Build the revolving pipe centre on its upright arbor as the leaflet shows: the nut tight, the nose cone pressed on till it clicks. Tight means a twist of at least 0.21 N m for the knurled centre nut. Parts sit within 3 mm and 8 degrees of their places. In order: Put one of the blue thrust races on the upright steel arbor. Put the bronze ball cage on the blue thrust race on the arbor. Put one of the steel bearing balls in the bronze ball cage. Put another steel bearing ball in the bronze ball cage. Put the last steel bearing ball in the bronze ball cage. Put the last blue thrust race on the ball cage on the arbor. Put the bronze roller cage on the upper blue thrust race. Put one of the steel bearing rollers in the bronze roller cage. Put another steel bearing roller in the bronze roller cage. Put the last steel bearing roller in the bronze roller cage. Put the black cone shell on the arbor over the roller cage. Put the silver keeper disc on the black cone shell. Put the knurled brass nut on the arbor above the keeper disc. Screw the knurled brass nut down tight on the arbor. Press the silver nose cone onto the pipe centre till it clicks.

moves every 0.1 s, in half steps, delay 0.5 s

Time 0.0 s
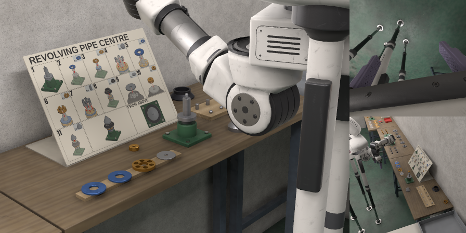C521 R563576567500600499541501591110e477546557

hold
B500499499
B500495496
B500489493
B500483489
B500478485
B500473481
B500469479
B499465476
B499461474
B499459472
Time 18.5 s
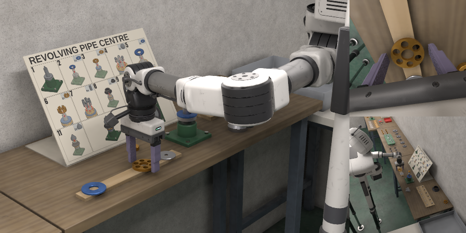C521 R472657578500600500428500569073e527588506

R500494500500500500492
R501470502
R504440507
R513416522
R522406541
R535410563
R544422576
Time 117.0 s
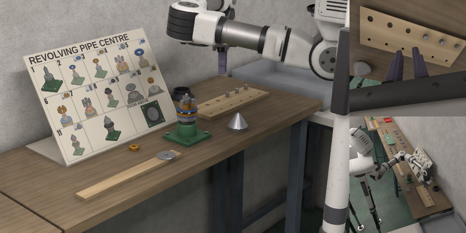C521 R533635696500600499525501597018e503576613

R498500499
hold
hold
R500516500500500500504
R500532500
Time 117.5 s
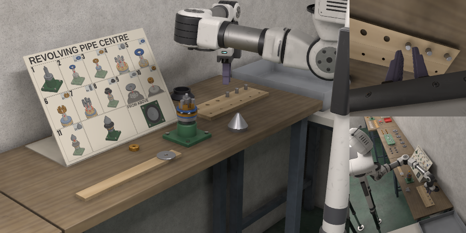C521 R536645702500600499525500597018e505580617

R500540500
R500536500
R500526500
R499514502e499516498
R500506500
hold
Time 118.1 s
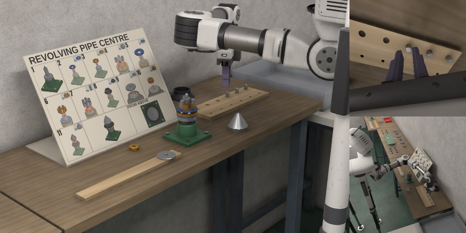C521 R535649702500600500525500597022e504583617

R500500500
hold
hold
hold
R500500500500500500485
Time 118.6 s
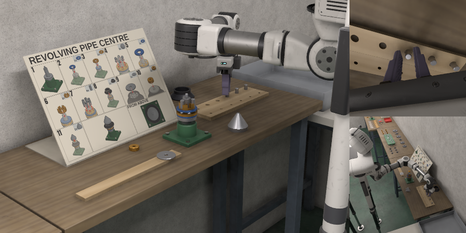C521 R535654702500600500525500597022e504586617

hold
hold
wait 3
R501484498
R499456496
R488428482
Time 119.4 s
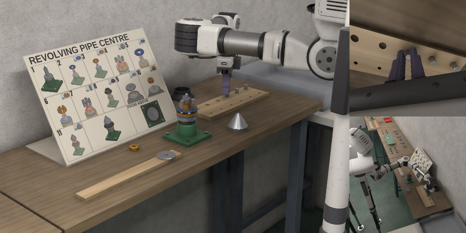C521 R535654702500600500525500597011e504586617

R476416458
R465418435
R457430419
R452444409
R449454404
R448460399
R446466399
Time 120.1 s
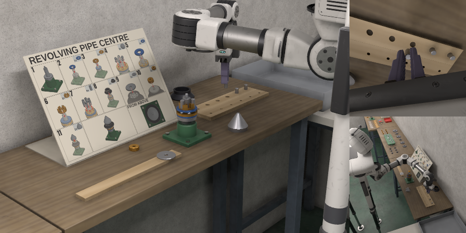C521 R532639697500600500525500597011e501577609

R444472397
R444476397
R444478397
R444482397
R444486397500498500500
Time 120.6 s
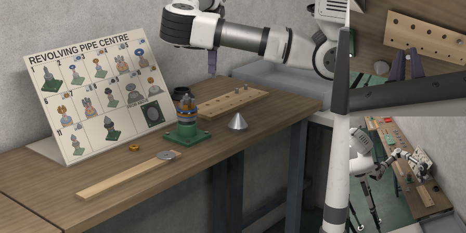C521 R520626673500600500525500597011e496570582

R444492397
R452502409
R462518430
R478526457
R492520483
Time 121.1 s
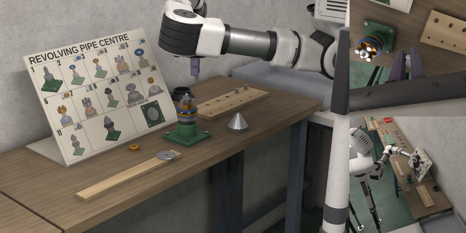C521 R505620646500600500525500597011e498570553

R499510498
hold
hold
hold
R500506500
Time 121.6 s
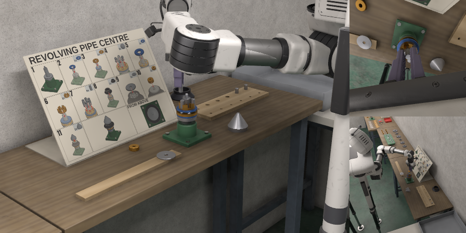C521 R496623629500600500524500597011e503573538

R500514500
R500520500
R502522501
R502518501
R500512500
R500510500
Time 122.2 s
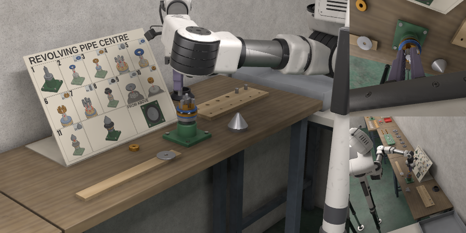C521 R496625628500600500524500597011e503574538

R500510500
R502508501
hold
R500500500
hold
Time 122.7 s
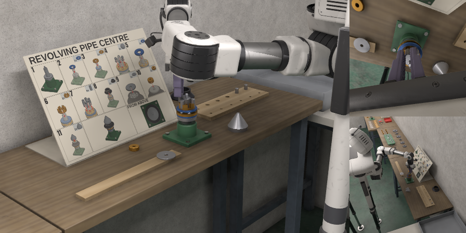C521 R496629628500600500524500597011e503576538

R500500500500500500514
R500500500500500500507
hold
hold
R501496502e499504504
R506478510500496500500e497492512
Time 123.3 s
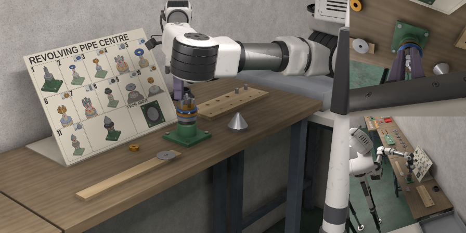C521 R496630628500600500524500597011e503577538

R514460524500492500500e491482525
R531462554500482500500
R549480583500472500500
R559496600500466500500
R560502603500464500500
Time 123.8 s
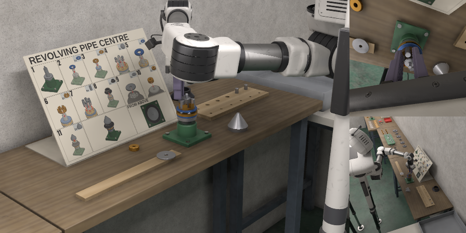C521 R496629629500600500523500597018e503577538

R560504603500464500500
R560506603501466498500
R560510603502466499500
R560512601502466501500
R560514601502466501500
